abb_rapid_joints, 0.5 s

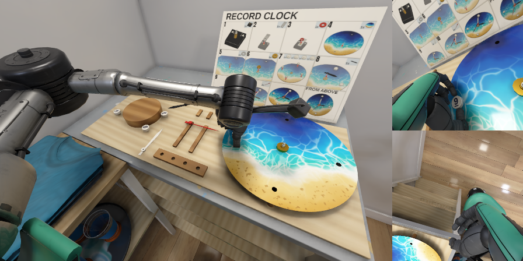R joints 127 124 -94 132 -66 91 -51, 338 -346 117, 40 82 -40, -17 -37 -92, 14, tips 15 32 125, 21 62 126, 4 62 126, -12 61 122, -28 64 109. L joints 110 40 -98 122 55 -88 98, 503 75 28, 0 0 -100, -97 -24 0, 16, tips 18 -25 106, 17 -68 107, 7 -45 64, -10 -42 57, -22 -41 52. Torso joints 151. Base. Head 23 32. Camera 190 35 370, 62 33 -71, 38 -92 -10
T_ROB_R: MoveAbsJ [126.7,124.2,-93.9,132.4,-65.8,90.9,-51.4], vmax, fine, tool0;
T_ROB_R: g_MoveTo 14.5;
T_ROB_R: Set_thumb [14.7,32.1,124.7];
T_ROB_R: Set_index [21.0,61.6,125.6];
T_ROB_R: Set_middle [3.7,61.6,125.7];
T_ROB_R: Set_ring [-12.3,61.5,121.7];
T_ROB_R: Set_little [-27.8,63.8,108.7];
T_ROB_L: MoveAbsJ [110.3,39.6,-98.4,122.1,54.7,-88.3,98.5], vmax, fine, tool0;
T_ROB_L: g_MoveTo 16.1;
T_ROB_L: Set_thumb [17.7,-25.2,106.2];
T_ROB_L: Set_index [17.5,-68.0,107.4];
T_ROB_L: Set_middle [6.7,-44.8,64.1];
T_ROB_L: Set_ring [-9.6,-42.3,57.4];
T_ROB_L: Set_little [-21.8,-41.1,52.5];
Set_torso [150.9];
Set_base [0.0,0.0,0.0];
Set_head [22.8,32.0];

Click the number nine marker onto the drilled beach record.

T_ROB_R: Set_thumb [14.7,32.3,124.7];
T_ROB_R: Set_index [21.1,62.3,125.5];
T_ROB_R: Set_ring [-12.3,61.4,121.7];
T_ROB_R: Set_little [-27.7,64.2,108.8];
T_ROB_L: MoveAbsJ [111.1,39.9,-97.2,122.2,56.2,-89.1,97.6], vmax, fine, tool0;
T_ROB_L: g_MoveTo 16.4;
T_ROB_L: Set_index [16.7,-68.6,107.4];
T_ROB_L: Set_middle [6.8,-43.4,71.8];
T_ROB_L: Set_ring [-9.6,-39.3,61.9];
T_ROB_L: Set_little [-21.7,-40.1,56.5];
Set_base [0.1,0.0,0.0];
